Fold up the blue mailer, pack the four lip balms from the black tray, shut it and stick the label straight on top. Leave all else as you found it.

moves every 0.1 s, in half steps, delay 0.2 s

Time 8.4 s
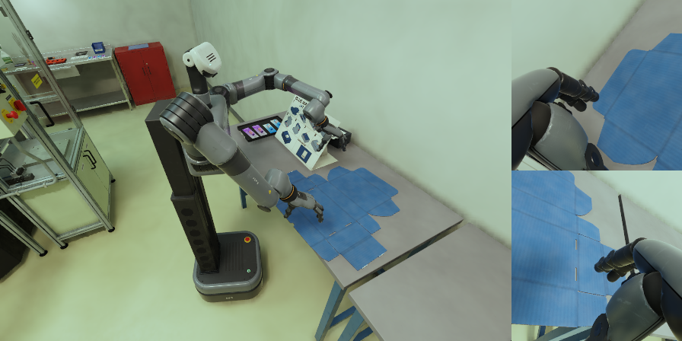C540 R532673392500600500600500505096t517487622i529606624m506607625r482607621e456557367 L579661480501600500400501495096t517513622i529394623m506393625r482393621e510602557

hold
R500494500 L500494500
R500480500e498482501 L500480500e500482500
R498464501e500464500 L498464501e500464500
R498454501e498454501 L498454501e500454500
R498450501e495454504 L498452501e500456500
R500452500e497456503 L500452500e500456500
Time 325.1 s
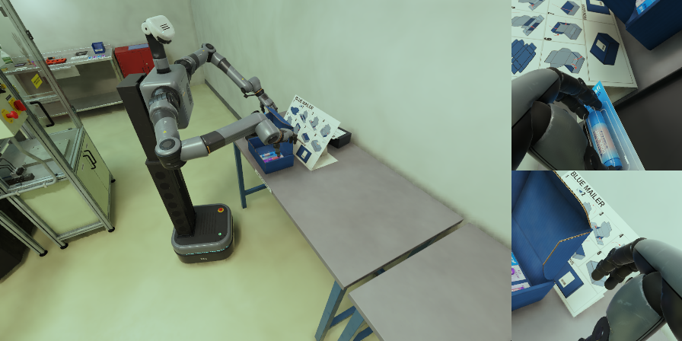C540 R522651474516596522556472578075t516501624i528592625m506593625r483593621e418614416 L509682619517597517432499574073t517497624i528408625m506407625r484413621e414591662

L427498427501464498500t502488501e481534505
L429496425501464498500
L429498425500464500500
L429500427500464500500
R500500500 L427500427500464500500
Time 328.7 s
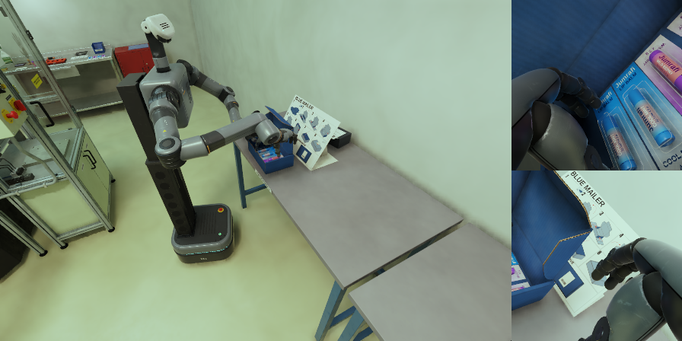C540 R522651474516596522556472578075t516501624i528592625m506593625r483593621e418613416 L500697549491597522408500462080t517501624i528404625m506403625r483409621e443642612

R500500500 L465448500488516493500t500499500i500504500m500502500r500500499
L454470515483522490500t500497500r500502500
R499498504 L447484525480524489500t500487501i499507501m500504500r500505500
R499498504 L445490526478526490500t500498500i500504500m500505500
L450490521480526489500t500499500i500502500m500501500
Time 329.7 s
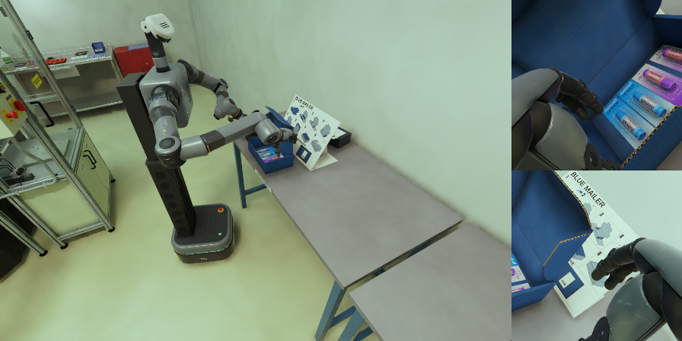C540 R522650474516596522556472578075t516501624i528592625m506593625r483593621e418613416 L482680552508600501401508489064t517491624i527413625m506410625r484410621e431638637

R502494506502500499500t500501500i500499500m500499500r500499500 L499500502500502500500t500503500i500499500m500500501r500502500
R517474531507502496500t501504500i500497500 L495500512498514494500t500496500i500504500m500502500e489482526
R535456557512502490500t500501500i500498500m500498500 L491498521497526490500t500498500i500501500
R542448569515502487500t500504500i500497500r500499500 L491498527497532488500m500501500r500503500
R543446571515504487500t500501500i500499500m500498500r500498500 L489500528497532488500t500489500i500506500m500504500r500505500
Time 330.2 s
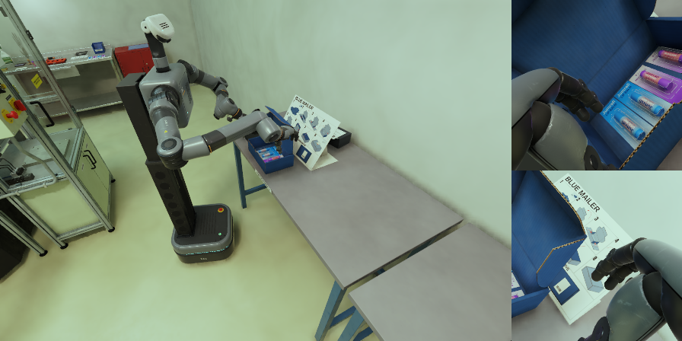C540 R525647478519595526556468576072t517503624i528591625m506592625r483592621e419614417 L482680553510600500401510496065t517494624i527413625m506411625r484411621e430636640

R541446571514504490500 L489498526499532488500t500499500i500501500m500502501r500502500
R537450573512502490500t500499500i500501500 L490496524499532488500t500497500i500503500m500505500r500505500
R536456575509502493500 L490496524497532488500t500498500i500501500m500501500
R533462580 L490498524497532490500t501487498i499508499m500504499r500505500
R518472586 L494500523495532491500t500498500i500503500m500504500
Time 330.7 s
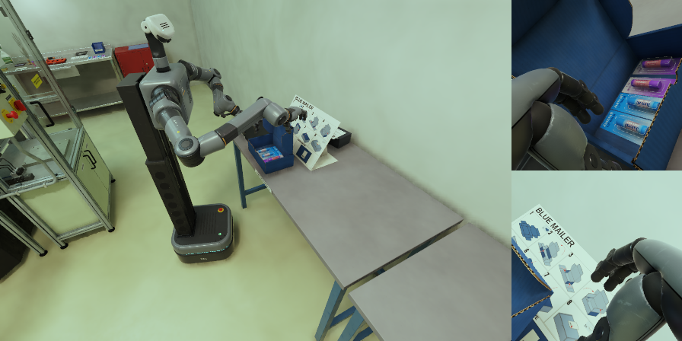C540 R536633498528589537554454570069t517504624i527589625m506590625r484590621e431618423 L479679560520598494406521527057t517489624i527416625m506416625r484417621e419626654

R503484591e540498530 L496502522493532490500t500497500i500503500r500503500e462456527
R484496592 L500504521491532490500t500489498i499507499m500506499
R473504587 L505508517491532490500t499500500i500503500m500504500r500503500
R473514574 L508510514489532491500t500497500i500503500m500502500r500502500
R480522560 L508510514490532493500t500506501m500501501r500503500
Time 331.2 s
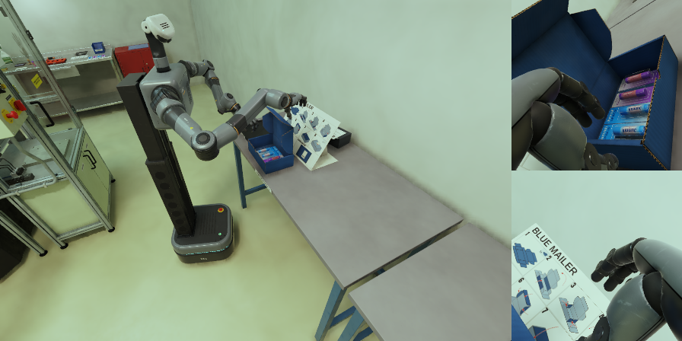C540 R538628523528589537554454570070t517504624i528590625m506590625r484590621e444619432 L479679565526595481421532553038t517477623i526424624m506422624r485421621e408615662

R486526548 L509510516490532493500m500501500
R492526538 L509510516490532493500t500501500i500501500m500503500r500502500
R494518523 L506510515489532491500t500497500i500502500m500501500
L506508515489532491500t500491499i500504500m500501500r500502500
L506508515490532493500t500498500i500501500m500501500r500502500
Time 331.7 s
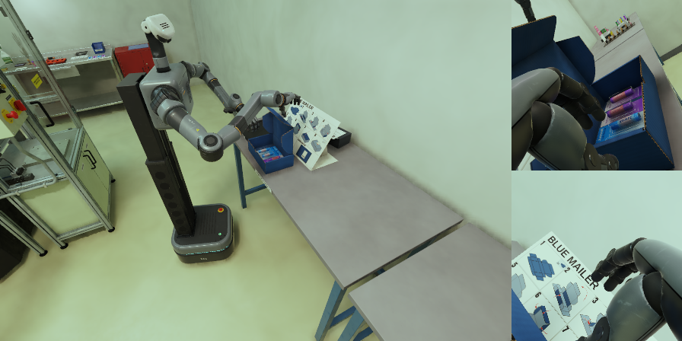C540 R534634537528588537554453570070t517504624i528590625m506590625r484590621e447625439 L481682569525590465444543571040t517481624i526425625m506425625r485425621e400618663

L512512511490530493500t500493499i500505499m500504499r500502500
L528526503492522494500t500503500i500499500m500502500
L542538494495512497500i500499500
L529534494498506499500
L510524497
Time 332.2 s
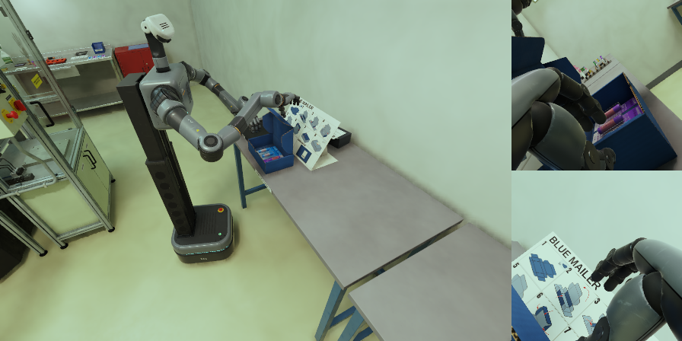C540 R533634537529588537554453570070t517504624i528590625m506590625r484590621e447625439 L485687571521585451467553578031t517476623i526429624m506427624r485427621e400628660

L500518500
R496498501 L496516501
L498510501
hold
L499508498m500503500
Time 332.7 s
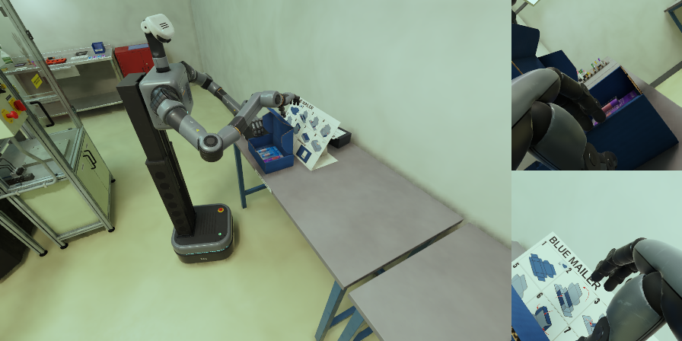C540 R533634537529588537554453570070t517504624i528590625m506590625r484590621e447625439 L488692571521584450468554578036t517479623i526427624m506426624r485427621e404634656

hold
hold
R502500499 Lm500504500
R504500499
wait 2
R502500499 Lm500504500
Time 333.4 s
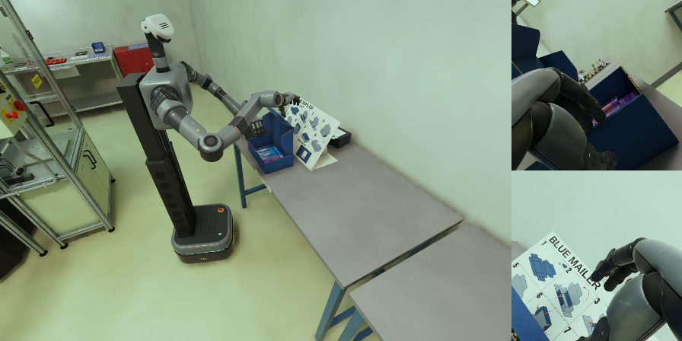C540 R534634537529588537554453570070t517504624i528590625m506590625r484590621e447625439 L488692570521584450468554578036t517479623i526427624m506426624r485427621e404634656

Lm500505500
Lm500505501
R493510496
R478526490498500501500
R465532485496502501500
R457528481497502503500
R453524480495502505500
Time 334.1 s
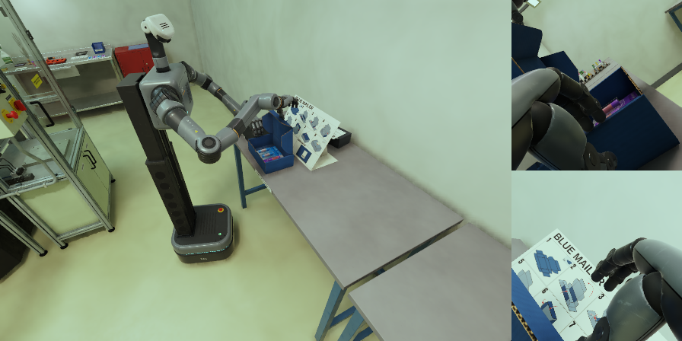C540 R530637536529589536554454570069t517504624i528590625m506590625r484590621e445626438 L488692570521584450469554578035t517479623i526427624m506427625r485427621e403634656

R453524480493504504500 Lm500505499
R455528482493504504500
R458532483491504507500t501497500
R460536482491504507500
R460540482491504507500
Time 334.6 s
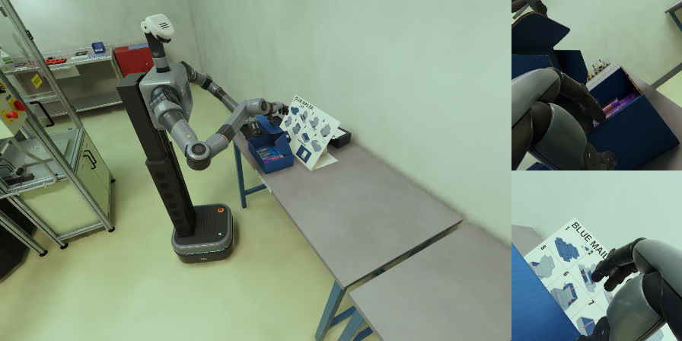C540 R517644530526592530558460571068t516505624i528590625m506590625r484590621e436629431 L488692570521584450469555578035t517479623i526427624m506427625r485427621e403634656

R462540484491504507500t500497499
R465542487491504507500t500497499
R467544486491504507500
R469544486493504506500 Lm500505499
R469548486491506507500t500499500m500501500r500501500
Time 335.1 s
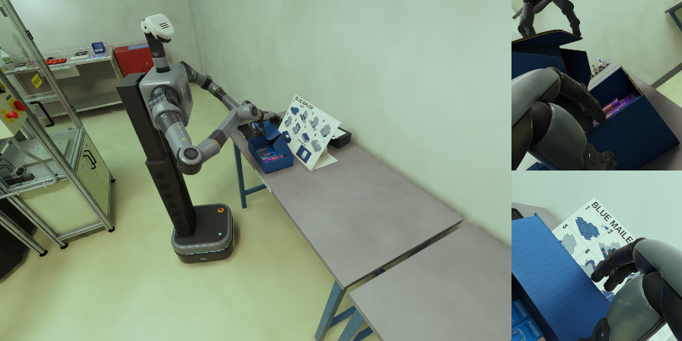C540 R506655526522595522563469571071t517502623i528590624m506590625r484590621e428630427 L488692570521584450468554578035t517479623i526427624m506427625r485427621e404634656

R470546488491506505500
R472544489490506507500t500495500i500503500m500505500r500505500
R475540493484506511500t499494500i500505500m500505500r500505500
R484528496486506508500i500505501
R494514500493504504500t500499501m500502500
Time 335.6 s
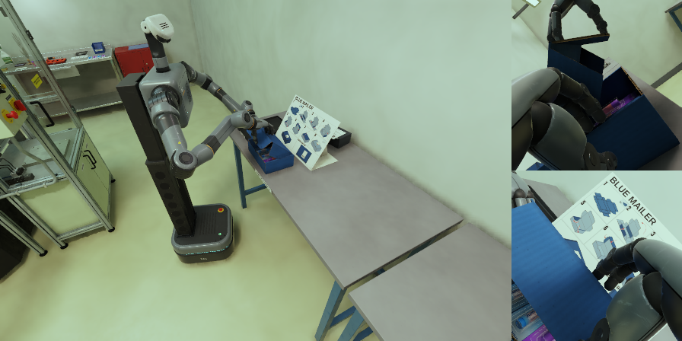C540 R497667522517598512569479569079t517498623i528594624m506593625r483593621e421634425 L488692570521584450468554578035t517479623i526427624m506427625r485427621e404634656

Rt500502501
hold
Rt500506501i500498501m500498500r500496500
R502504499503498497500t500508501i500497501
R502508499507496490500
R502512499512496484500i500497500
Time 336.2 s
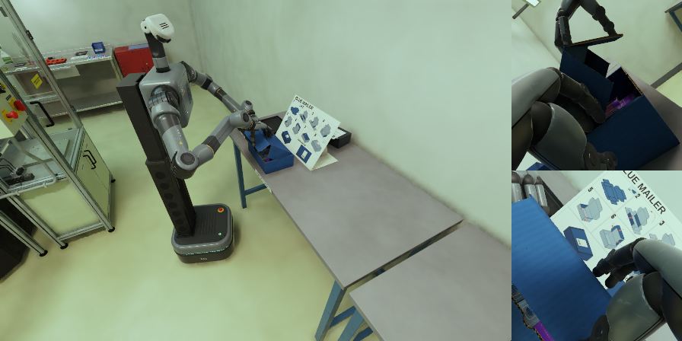C540 R495669521515599507571484568084t517497624i528599625m506595625r483595621e422635426 L488692570521584450468554578035t517479623i526427624m506427624r485427621e404634656

R504512499516498483500m500499500
R504512499516496483500r500499500
R504512501513494482500t500503500i500498500m500499500
R506510500513494482500t501503500i500498500m500499500
R506510500513494482500i500498500r500499500
